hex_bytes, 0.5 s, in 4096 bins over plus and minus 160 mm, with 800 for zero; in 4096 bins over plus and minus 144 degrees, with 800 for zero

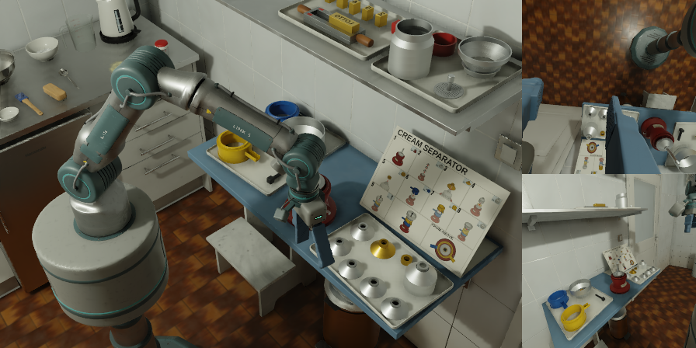R 55 1032 922, 0 100 0, -46 0 89, 90. Base. Camera 1449, -3 67 74, 100 4 0

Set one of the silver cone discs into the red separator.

6C98D89898347D084313F800800800
